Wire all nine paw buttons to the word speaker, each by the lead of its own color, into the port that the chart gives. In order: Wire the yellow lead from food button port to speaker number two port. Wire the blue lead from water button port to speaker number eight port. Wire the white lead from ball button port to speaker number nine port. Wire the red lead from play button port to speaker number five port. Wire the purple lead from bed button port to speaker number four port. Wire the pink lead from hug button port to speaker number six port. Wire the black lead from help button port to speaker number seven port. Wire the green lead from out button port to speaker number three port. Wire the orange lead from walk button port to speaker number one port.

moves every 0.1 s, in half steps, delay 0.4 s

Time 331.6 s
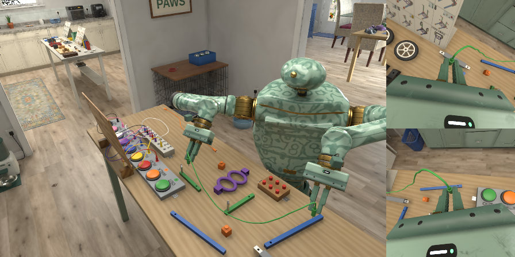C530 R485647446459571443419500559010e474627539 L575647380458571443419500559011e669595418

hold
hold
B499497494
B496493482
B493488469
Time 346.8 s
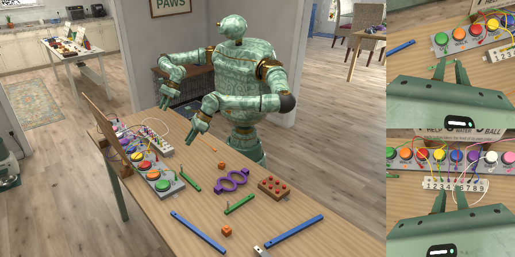C530 R444656580455582464423485562023e444611669 L482658494446583483490514599024e583613493

R494524574530480496500 L524522538490518472500
R492522574530480498500 L524522536488518472500
R494522572530480498500 L526522536488518472500
R494524572530480498500 L526520536490518474500
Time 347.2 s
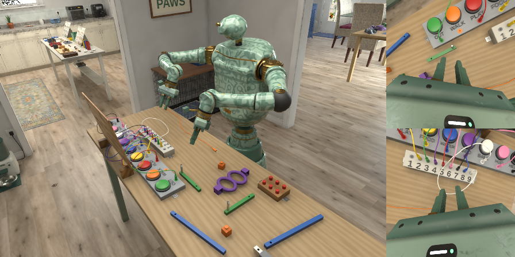C530 R443661594460588475415475547023e445611677 L487662501459590482505521598024e580612493

R492524574530480498500 L526520536490516474500
R492522576530480498503 L524520536490516472503
R492522574530480498500 L524520536488518472500
R492522574530480496500 L524520536488518474500
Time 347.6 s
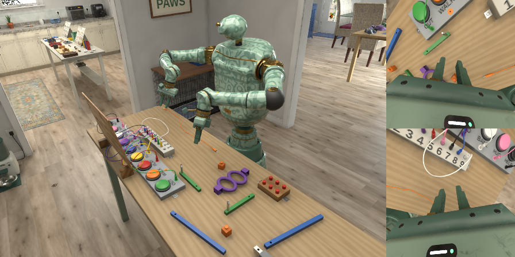C530 R441666610465593490409469526026e446611687 L492668509476595479523527593027e573611495

R492522572530480498500 L524520534490518474500
R494522574530480498500 L526520534490518472500
R492522574530480498500 L526520536490518472500
R492522574530480498500 L524518536490518474500
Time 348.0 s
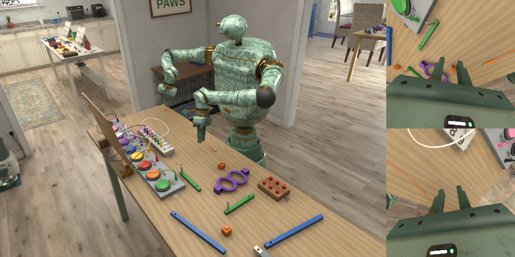C530 R440672627467594506406467504029e449611695 L497672517492596473541528587030e564609497

R492522574530480498503 L524520534488518474500
R492522572530480498500 L524522532488516474503
R490524572528480498500 L522522534490516474500
R490528572528480498500 L522524534490518472500
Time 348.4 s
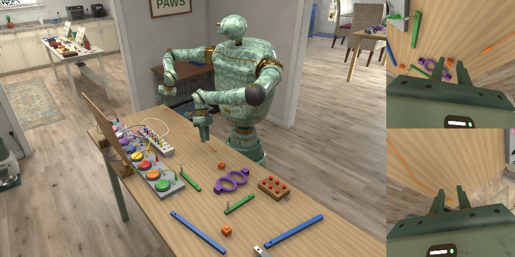C530 R438677643467592522406471482029e452613702 L503677524507593465558525578030e555608502

R490530572530480498500 L524526534490518472500
R490532572530480498500 L522530534490518474500
R492534572528480498500 L522532536490518474500
R492534570528480498500 L522532534490516474500
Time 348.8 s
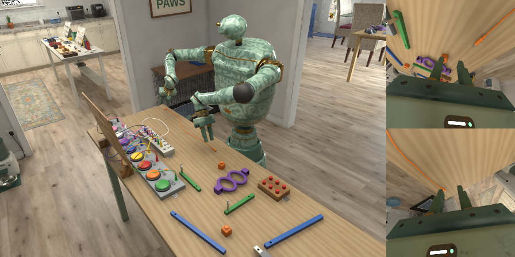C530 R435683661464585538411480460032e456615710 L508683533521586454574517566033e541608511

R492528558524482498500 L518528528490514480500
R494520542518486500500 L512522520494510486500e478526532
R498510522 L506510510498506492500e492518514
R502502506502498500500 L504502504
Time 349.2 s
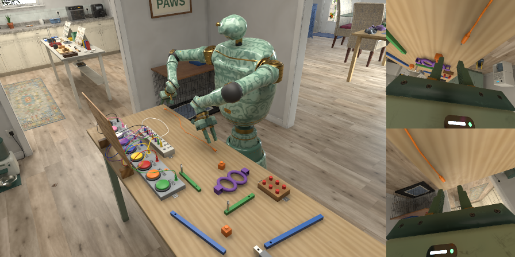C530 R434690675460577549417491445032e459617714 L512689539530578444583507555033e533611519

R502498500 L502500500500500500500
hold
hold
L500498500
